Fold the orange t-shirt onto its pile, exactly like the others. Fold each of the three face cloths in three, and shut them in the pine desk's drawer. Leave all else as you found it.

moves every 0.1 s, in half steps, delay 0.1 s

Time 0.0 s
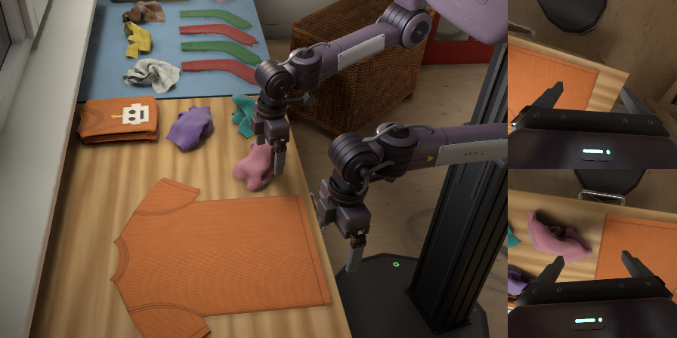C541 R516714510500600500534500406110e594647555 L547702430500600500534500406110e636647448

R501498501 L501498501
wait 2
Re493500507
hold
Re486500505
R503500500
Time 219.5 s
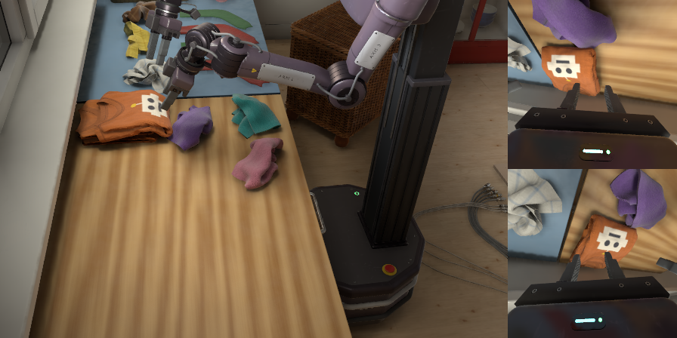C541 R436703600474589464561486422046e509642676 L450703552452587514502516401046e562680539

R495496491495512486500 L500496503513484491500
L500498500e482492492
Le481494477
Le482494478
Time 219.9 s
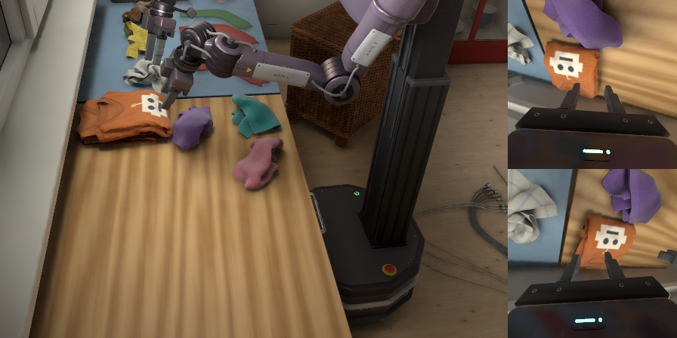C541 R435703599478590463554479418046e507641672 L449703552455588516512523403046e559679542

R497498494497506494500 L503498500506492495500
R492496488495516483500 L500498503515480486500e473484518
R495496489495514486500 L500498506514482489500e471484510
R500498494497506494500 Le476488489
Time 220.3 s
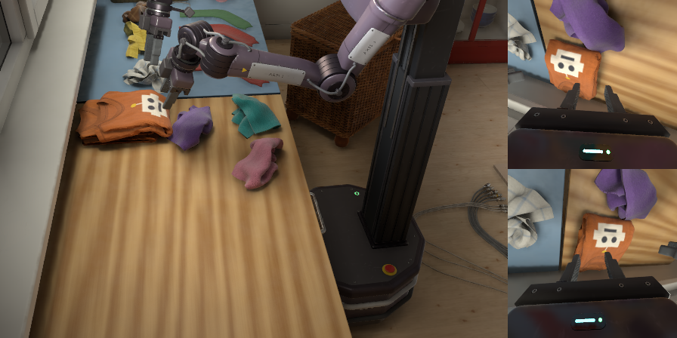C541 R434702597482591462546473415046e505640669 L449703553459590518522528407046e555677542

Le481492480
R504496499500500500503 L504496499500500500500e478490474
R499498496499504493500 L503498500506492495500e475486488
R492498488496514484500 L500498503515482486500
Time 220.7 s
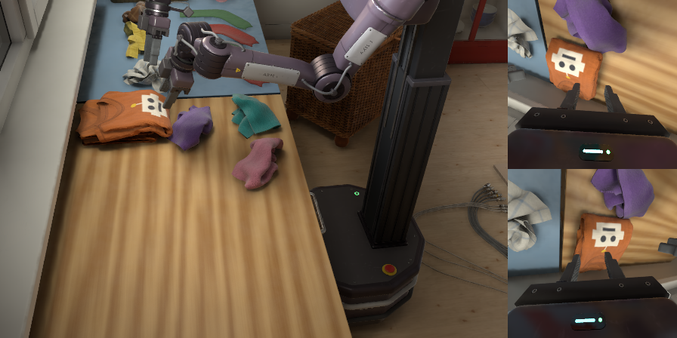C541 R433703597485591461543471415048e504640666 L450703553460590518526530408046e551675539

R493498487495514486500 L498498504513482488500
R499498493496506493500
L506498500501498499500
L506496500
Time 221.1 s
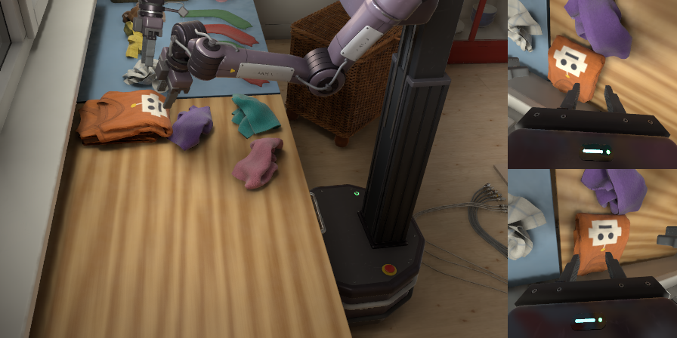C541 R432703595489591460535466413049e503638662 L449703553464591521535534413046e549674543

hold
hold
hold
hold
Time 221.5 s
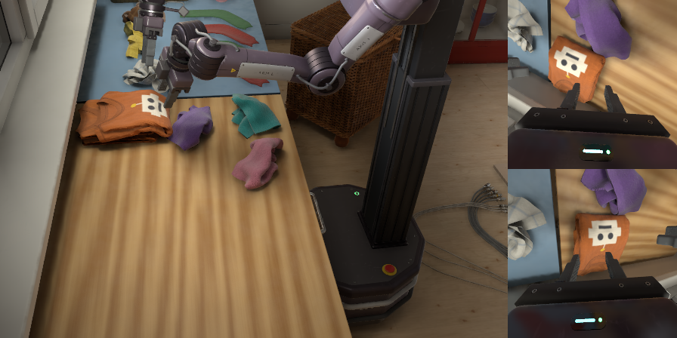C541 R432703595489591460536466413049e503638662 L449702554464591521535534413046e549673543

hold
Le491496481
Le485492473
hold
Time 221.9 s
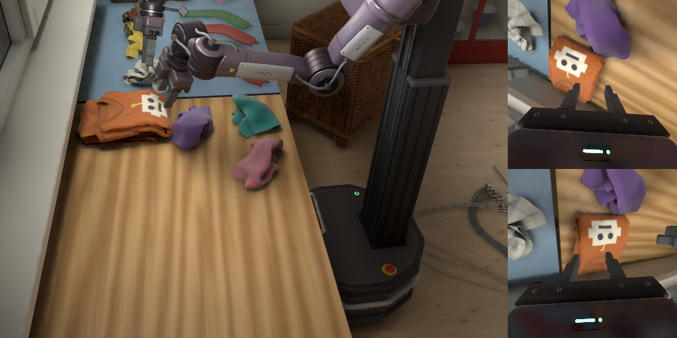C541 R432702595489591460536466413049e503638662 L449702554464591521535534413046e548673542

hold
hold
hold
B502504497
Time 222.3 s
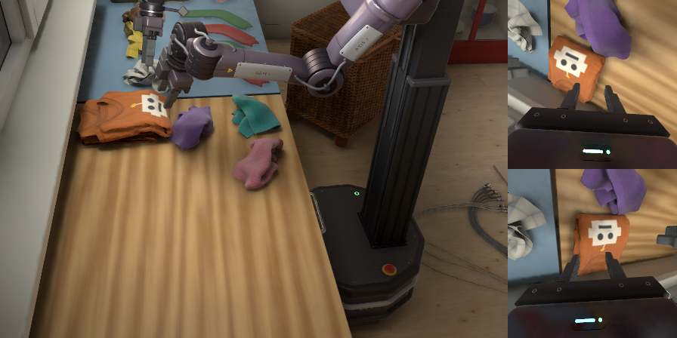C541 R432703595489591460536466413049e503638662 L449702553464591521535534413046e547673541

B508513489
B516525477
B523536468
B528544461
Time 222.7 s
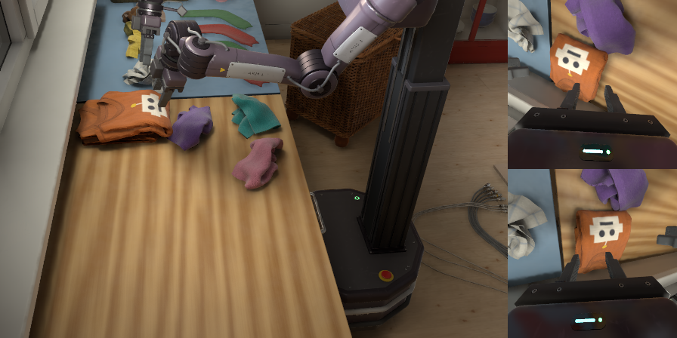C541 R429702596486591460531466412049e502638659 L444702553465591522531534411046e543673536

B532549458
B532549457
B530545459
B525538464
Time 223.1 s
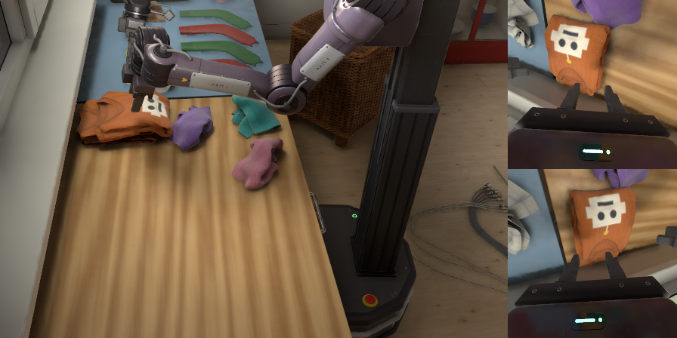C541 R418703593481591463518466408049e500638646 L427703549469591528518534408046e521673518

B519529473
B511518484
hold
hold
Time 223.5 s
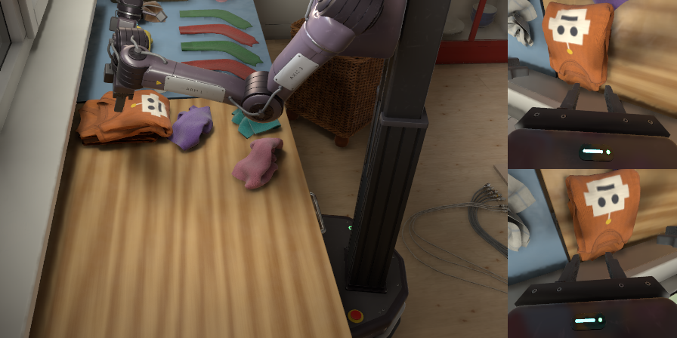C541 R414703594479591464513466407049e500638643 L420703549470591529513534407046e513673514

hold
hold
hold
hold
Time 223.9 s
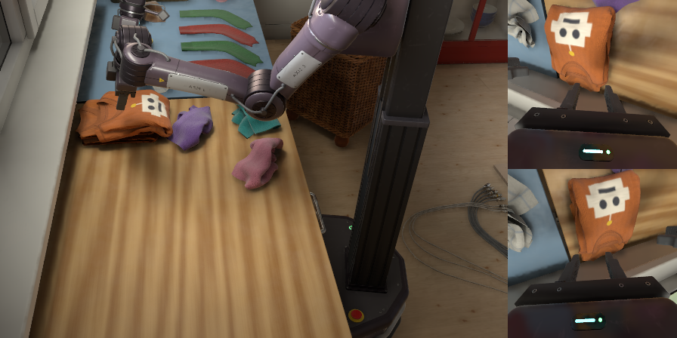C541 R415702595479591464513466407049e500638643 L422702550470591529513534407046e513673514

hold
R504496499
hold
hold
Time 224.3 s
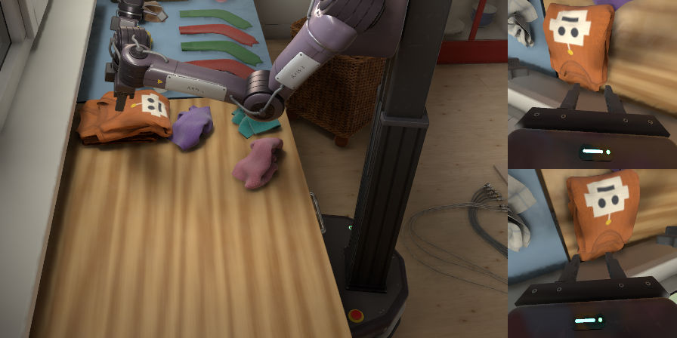C541 R415702594479591464513466407049e499638642 L421702550470591529513534407046e513673514

R497514497504500502500 L496512498497500500500
R492530494507500502497 L492530497494500500500
R488542493511500500500 L486542494493500498500
R485546492513500502500 L485548495492500500500
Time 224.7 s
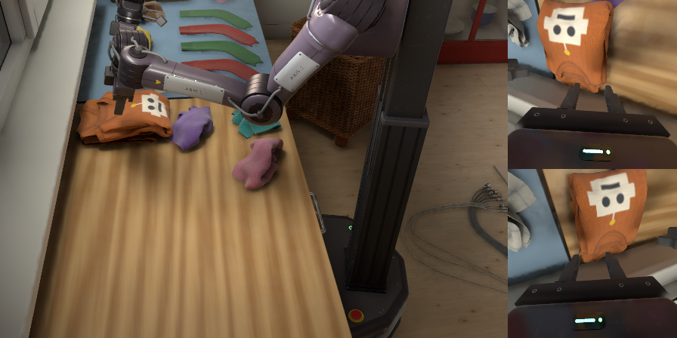C541 R413707594479592467514469406049e499639640 L420707550471592526513531406046e512673510

R485548492514500503500 L483550497492500500500
R486550494514500503500 L485548495492500500500
R489542494513500502500 L486542497492500500500
R492532497510500502500 L490534498494500500500
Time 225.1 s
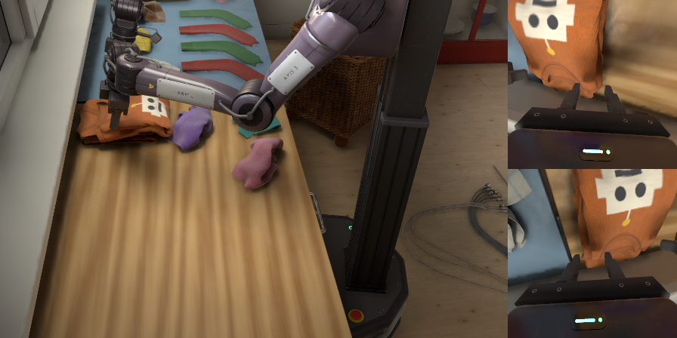C541 R409719592478595477514480403046e495639629 L415720549472594519514524404046e508670501

R499516499506500503500 L496516498
L501504499499500501500
hold
hold
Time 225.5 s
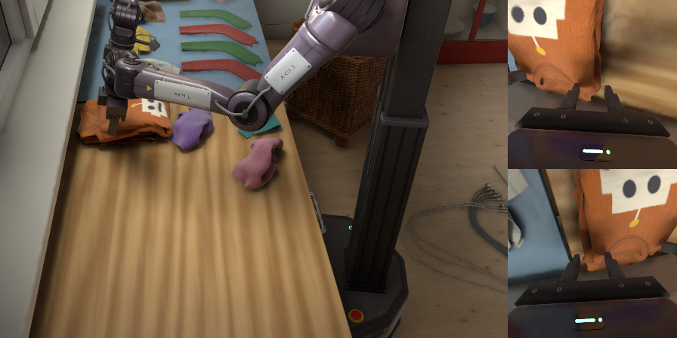C541 R408722592477595480515483403046e494639627 L414722549471594518514522403046e507670500

R503498500
hold
R503502497 L501502501
R502510496 L500508503
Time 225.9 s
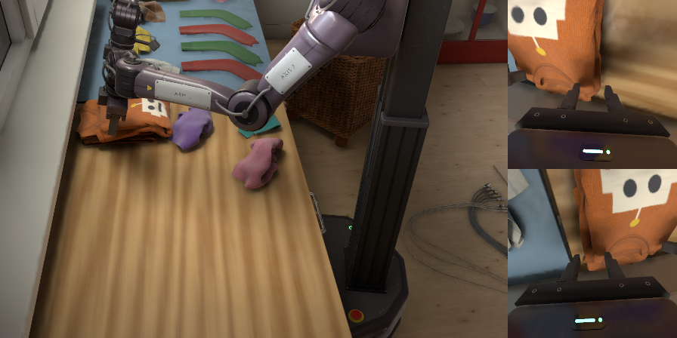C541 R408722592477595479514483403046e494639627 L414722549471594518514522403046e507670500

R502516496 L499510501
R502516496 L500506500
R502512496 L500504500
hold
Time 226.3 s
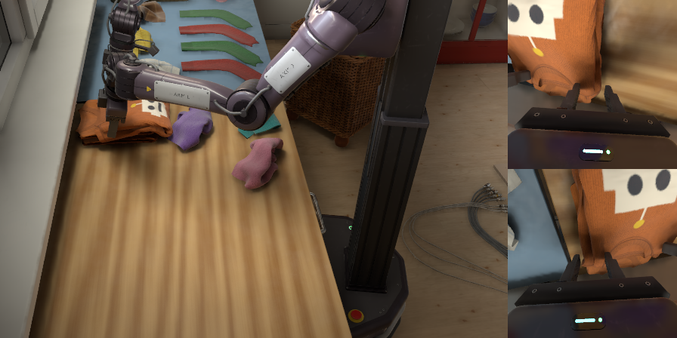C541 R407726591477595479515482403046e493639623 L413724549471594518514522403046e506670500

hold
R506498500 L503498500
L503502500
R504500499
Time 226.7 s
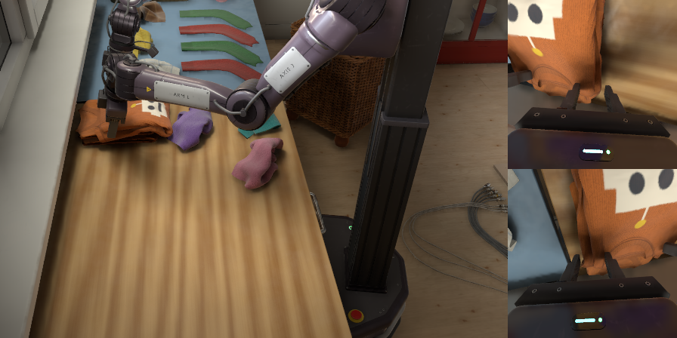C541 R406727591477595479515482403046e493639621 L413725549471594518514522403046e506669500

R506502500 L500500500
R506502497
R507502499 L501500501
L503502500
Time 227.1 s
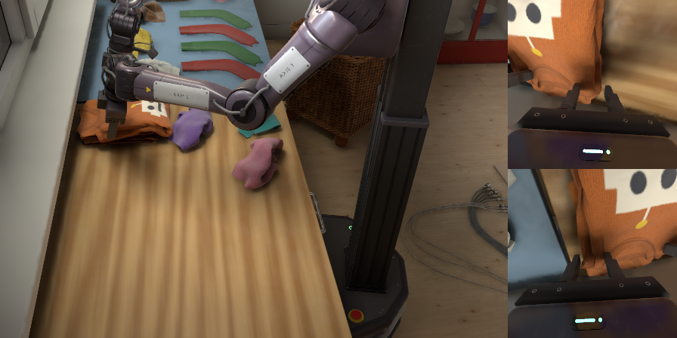C541 R406728591477595479514482403046e493639619 L413725549471594518514522403046e506669500

R506500500
L503500500
R507500499
L500500500
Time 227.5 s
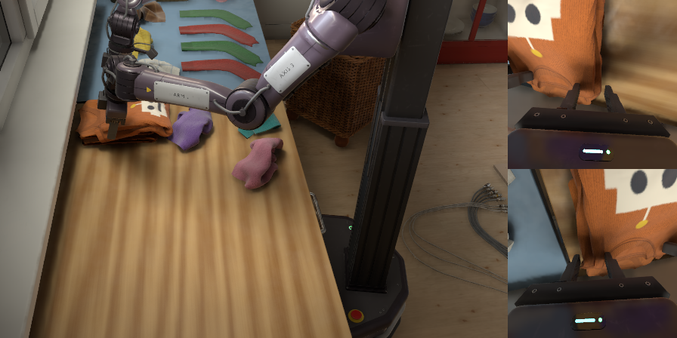C541 R406728591477595479515482403046e492638617 L413726550471594518514522403046e506669500

hold
L503498500
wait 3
R507500499 L501500499
R507502499 L501502499
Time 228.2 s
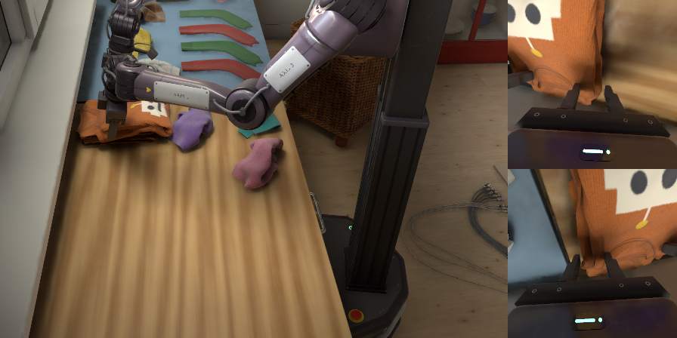C541 R406728591477595479515482403046e492638617 L413726550471594518514522403046e506669500

L500502500
R507502499
L501500501
R507502499 L501502501
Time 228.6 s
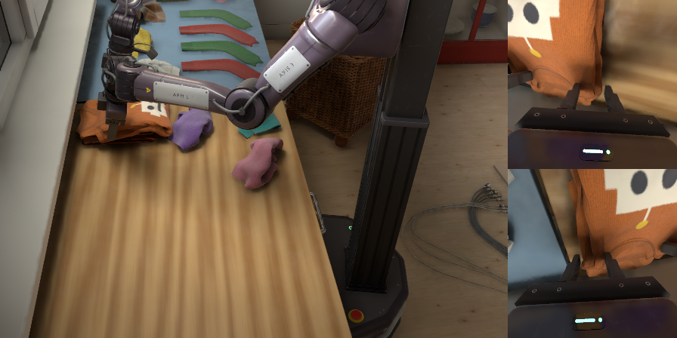C541 R406728591477595479515482403046e492638616 L413726550471594518514522403046e506669500

R507504499 L500502500
L501502499
R507502499 L501502499
L500502500
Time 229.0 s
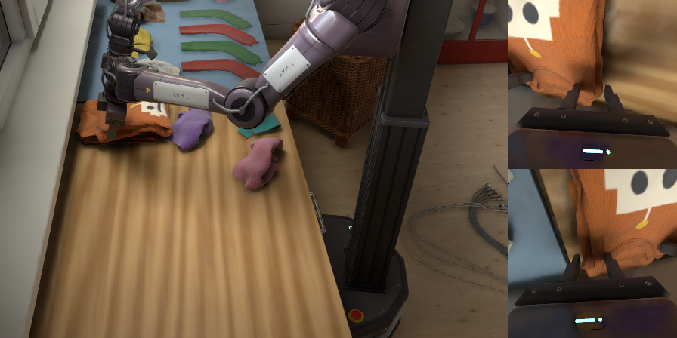C541 R406728591477595479515482403046e492637615 L413727550471594518514522403046e505669500

L500502500
L501502501
hold
hold
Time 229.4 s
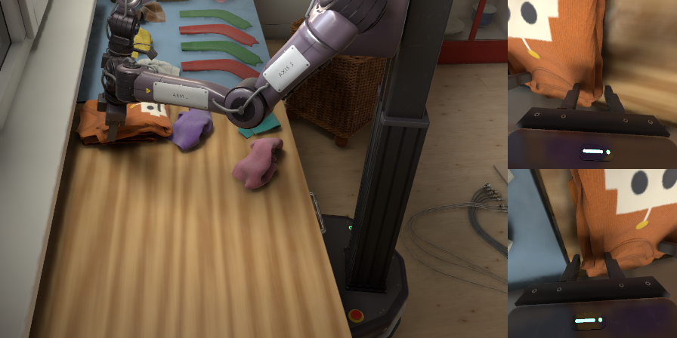C541 R406728591477595479515482403046e492637615 L412728550471594518514522403046e505669500

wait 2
L501502499507502502500
L500504500514504503500
L500506500517504503500
L500504500517504503500
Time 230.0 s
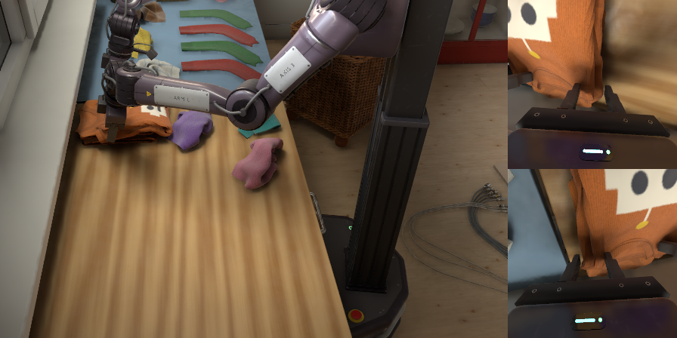C541 R406728591477595479515482403046e492637615 L412728550471593523512527405046e506669499

L500502500511502503500
R507504499501502501496 L501500499504500502495
R509504497 L501500501
R509502497500500500490 L501500504500500500490
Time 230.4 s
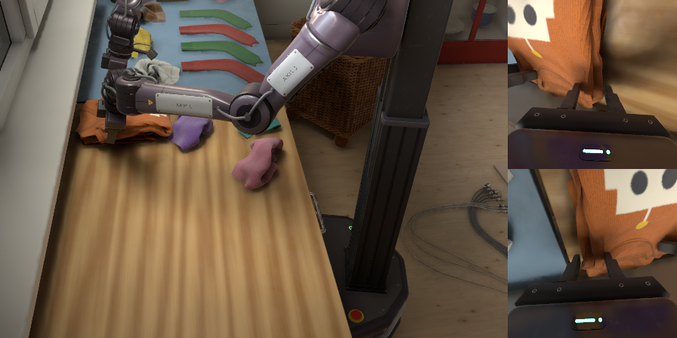C541 R406728590476595479514482403046e492638617 L412729550469590531510536407047e508670498

R509502495 L501498504
R509504497503500500496 L501500501499500499495
R509504497 L500500503
R507504499501502499495 L500502503500500500495
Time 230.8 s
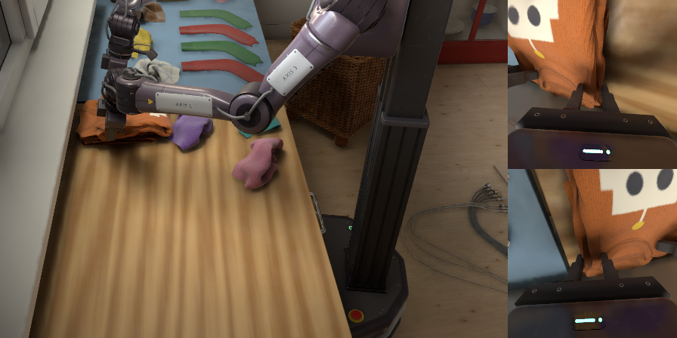C541 R406728589477595479515482403033e492638616 L412729551470590531510536407033e507670499

R509504497 L501500504
R509504497501500501495 L501502501499500499495
R509504497501500501500 L501502504
R508504500501500499495 L501502504499500501495
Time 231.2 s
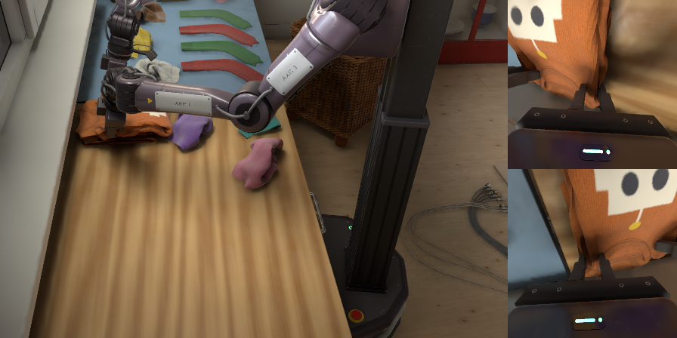C541 R406728588477595479515482403024e492637615 L412728552470590532510536407024e507670499

L501502504499500501500
R509504497501502501494 L501502501499500499494
R509504497501502501500 L501502504
R508506500500500500493 L503502509500500500492
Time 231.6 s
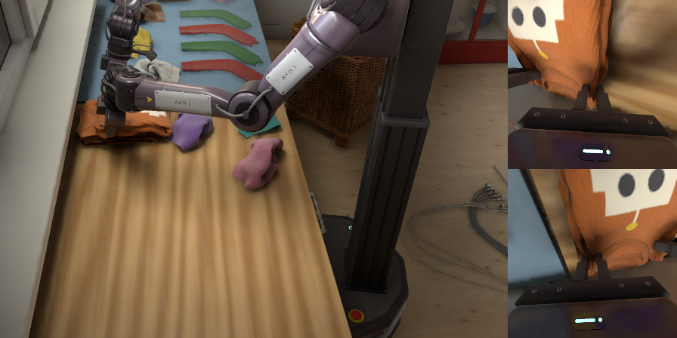C541 R406727587477595479514482403015e492638615 L412728552470590531510536407015e507670500

R509504497501500499493 L501500510500500500492
R509504497 L503504509
L503502509
hold
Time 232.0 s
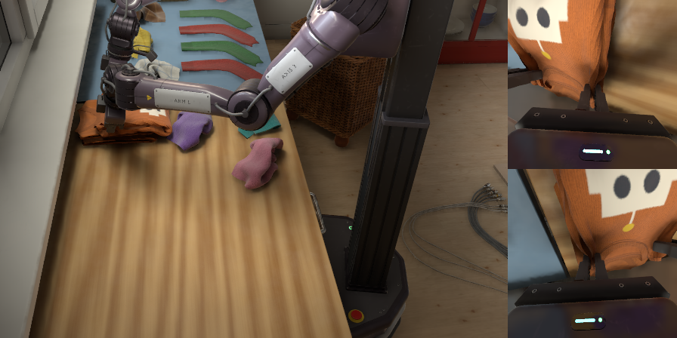C541 R406727586477595480514483402009e492638615 L411727553470590531510535407008e506669500

R508506500 L503502506
L503500503
hold
hold
R507498502494500503500 L503494503503498506500
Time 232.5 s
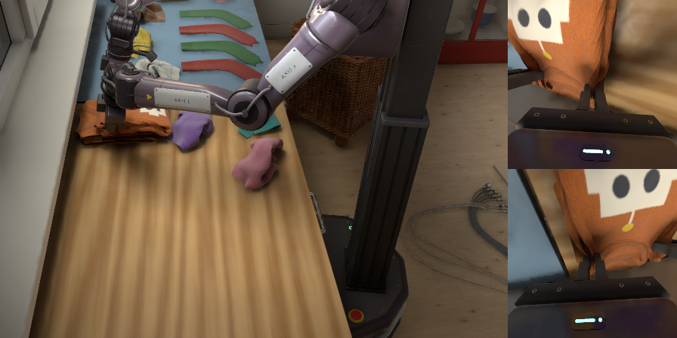C541 R406727586477595480514483402009e492638615 L412727554470590531510535407008e506669500

R508488500490500507500 L501486501505494509500
R510484502488502508500 L501484501505492509500
R507484502487502507500 L503482500505494509500
R506486500487502507500 L504486499505494509500
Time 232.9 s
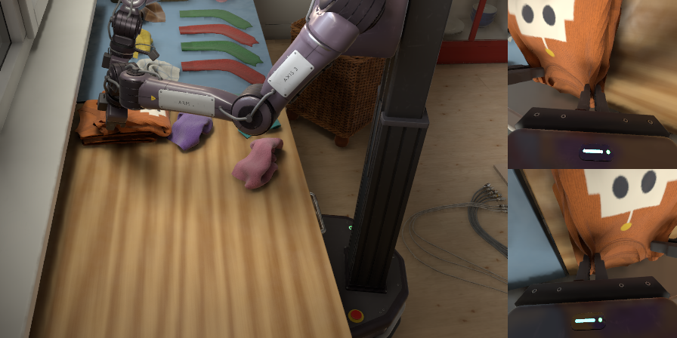C541 R406725587473593475514478403008e495642625 L411725554465588532512538408008e510672499

R503488500488502508500 L500488497507494510500
R500490500487502509500 L497492497505494509500
R496492501486502508500 L493494498505496509500
R490496501487504507500 L489494500505496509500
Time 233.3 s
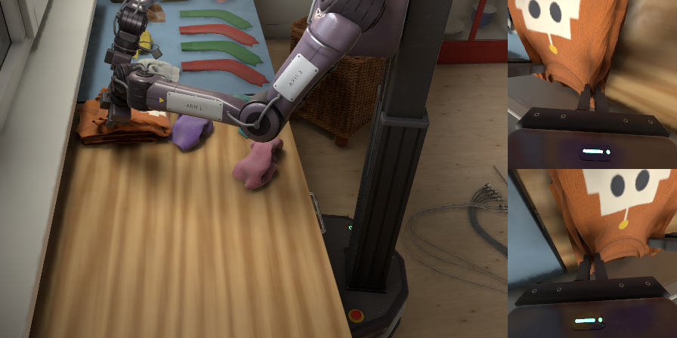C541 R406723587467588467514470406008e499645633 L411723553458584534513543411008e513674496

R484494498487504507500 L483496497504496510500
R483496497487504507500 L479496495504496510500
R482496498487504507500 L479496495504494510500
R482496498487502507500 L480496497504494510500
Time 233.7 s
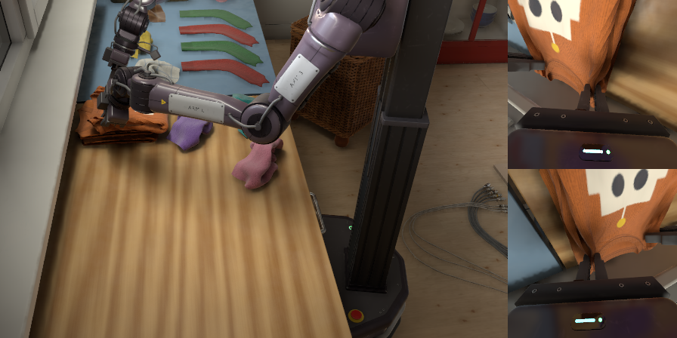C541 R403722587462583459513461409008e500647633 L407722553451580536512547412008e514674495

R484496498488502508500 L483498497505496509500
R489498500491504505500 L484496498505498506500
R492498500491502503500 L487498498504498504500
R490498498493502501500 L490500498503498503500
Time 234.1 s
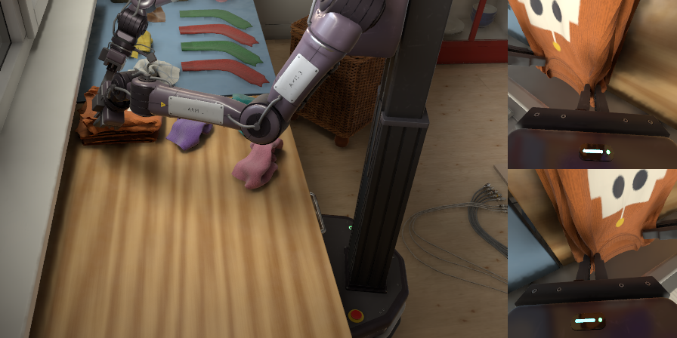C541 R398723587458578453513454412008e499647631 L403722553446575537512550415008e514674494

R493500498493502501500 L490502498503498503500
R496502496493500501500 L490500498503498503500
R496502498493502501500e474468443 L493502498503500503500
R496500498493502501500e479472446 L492502497504500504500
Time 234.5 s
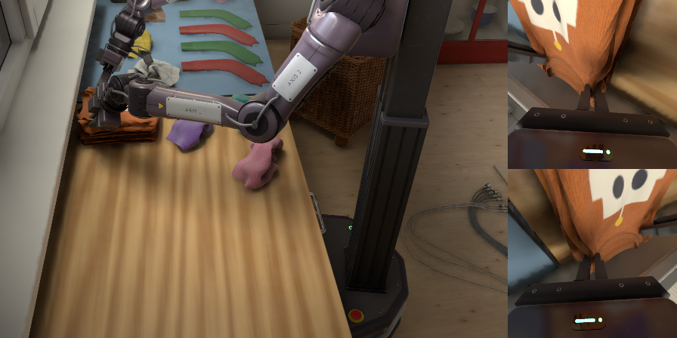C541 R395724586457574449513449415008e496643624 L400722552444574537512552416007e512674495

R499498499494502503500 L492504497503498503500
R503494500
hold
R510496502500500500500
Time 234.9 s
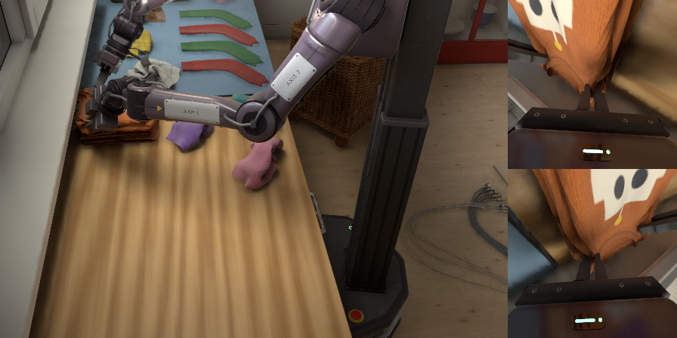C541 R393724586455572446512446417008e493640617 L398723552442572539512554417007e512673495

hold
hold
hold
R511500500501500499500 L504504499
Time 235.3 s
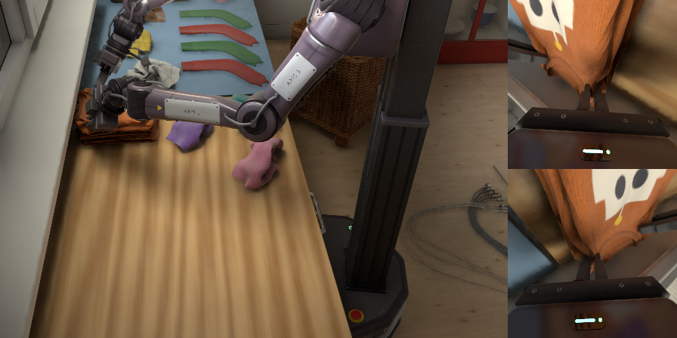C541 R393724586456572446512446417008e493640617 L398723552442572539512554417007e512673495

R514504500504500499500e501502504 L506508500499500499500
R514502500506500500500e504506513 L506510500497502497500
R513502502504500499500e502504511 L506506500494502497500
R513502502504498499500 L506506500
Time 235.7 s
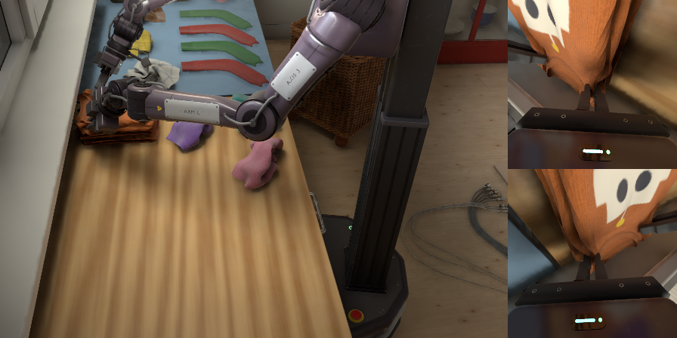C541 R394725586456573448512448416008e494641619 L399725552443573538512553416008e511673496

R513498499504498499500 L504502499496500498500
L504502499
hold
hold
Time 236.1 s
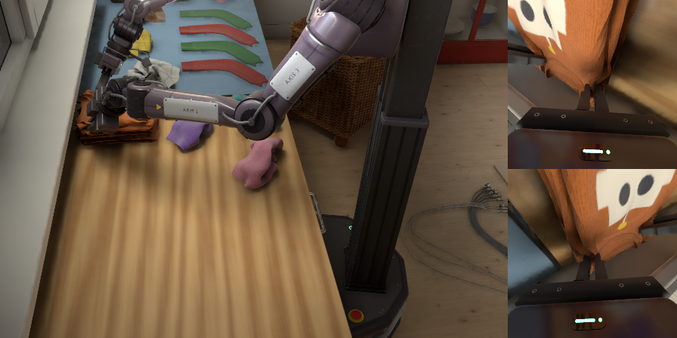C541 R394726586457575450512450415008e494640620 L399726552444575536512550415008e511673496

hold
R508496500501500501504 L504500502499500499504
R507496502503500503509 L504500504499500499510
R508498500
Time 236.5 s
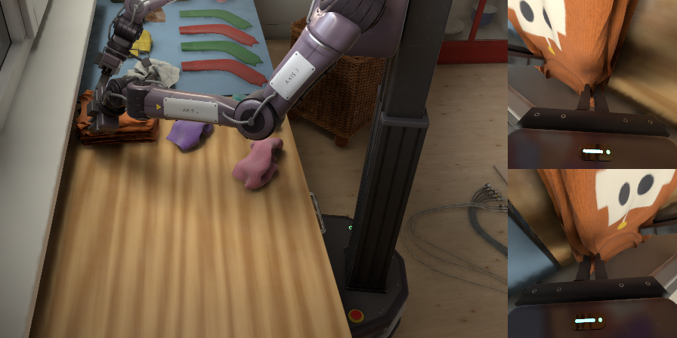C541 R394726587457575450512450414008e494641621 L399726552444575536513550414008e511673496

R509496495500500500515 L503500503500500500515
R509494495 L503498506
R507494493500500500505 L501496507500500500511
R507492493 L501498507
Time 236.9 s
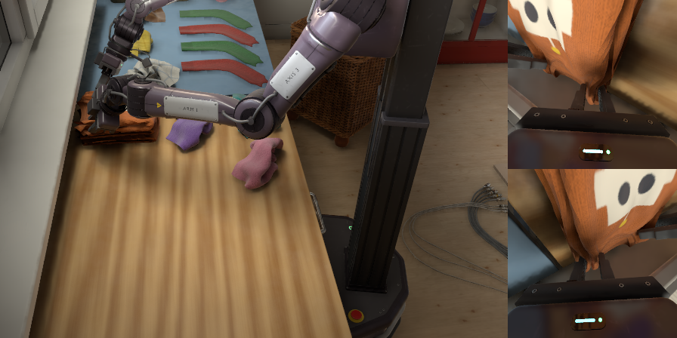C541 R395726586457575450512450414028e494641622 L399725553444575536512550414027e511673496

R507490493 L501498504
R510490502 L504494499
R512486510500500500503 L509488495500500500503
R515480519 L515482486
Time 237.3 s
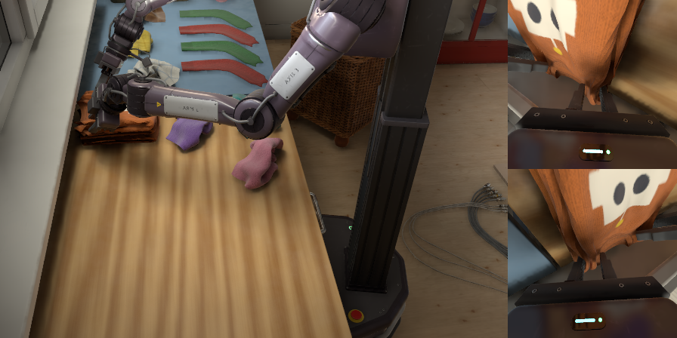C541 R395724586457575450513450414031e495642625 L400725553445575535513550414031e511673496

R519476523 L519478479
R521476522 L520476481
R519476518 L522476485
R519478512503498497500 L519478491499502496500
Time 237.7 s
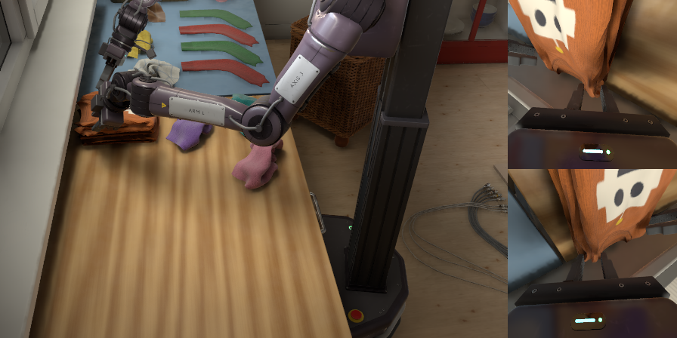C541 R398719591457575450512450414031e499643638 L404720550444575535513550414031e516675493

R520480509507496493500 L519480494496504490500
R518480508509494492500 L519478496495506489500
R520480506510494490500 L519480496495506489500
R521478505509496489500e487472495 L521480499495506489500
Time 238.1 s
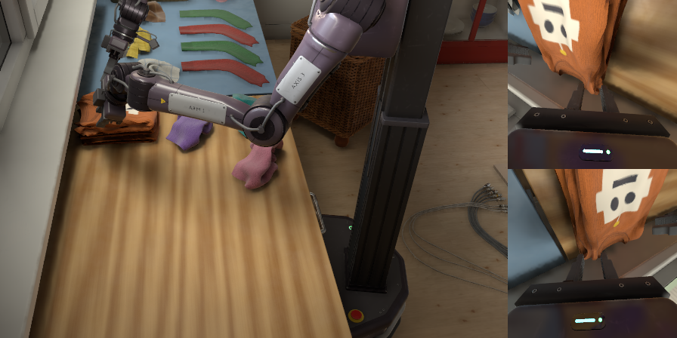C541 R402715593463581454513455412031e499639640 L408716549452581534513545412031e514675494

R522476506509496492500 L523478498495504489500
R524478508509496492500 L523478498492504488500
R525480506509494489500 L524478499492504488500e480488519
R525478504510494490500 L524478499495506489500
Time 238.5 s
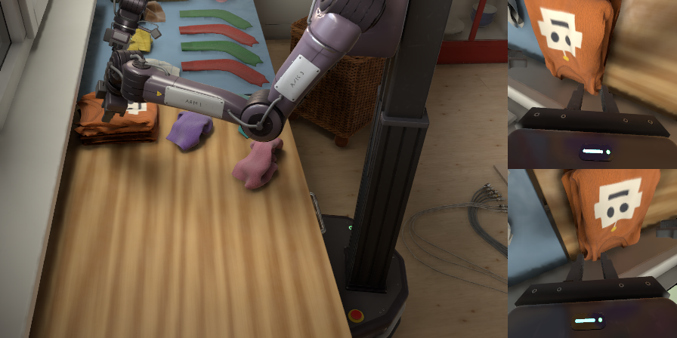C541 R406711594469585458512459409031e498636642 L412712549459585532514540410031e513674497

R525478504510496490500 L524480499495506489500
R528478504507496490500 L525480501495504489500
R525478504509496492500 L524480502495504489500
R517488503506496495500 L517486503
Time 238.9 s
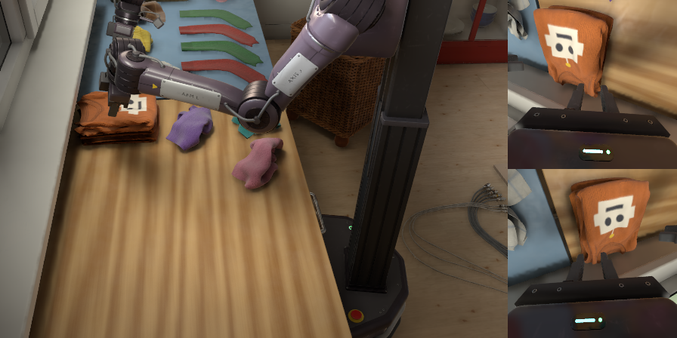C541 R411706596478590464513466407031e497631643 L417707549469590529514535407031e511672505

R507494499
hold
hold
L503498497
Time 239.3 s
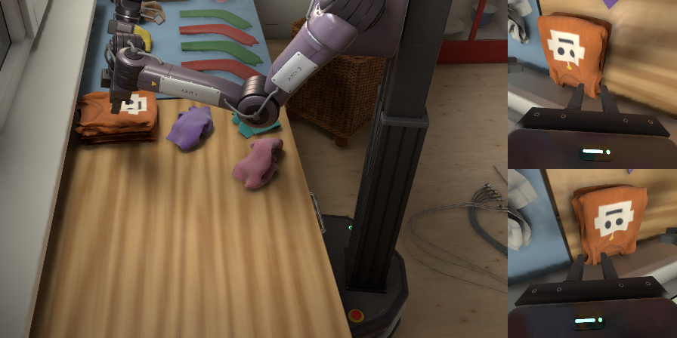C541 R412706596479591464514466407031e497630643 L418706549469591529514534407031e511672507

hold
hold
R506500497
hold
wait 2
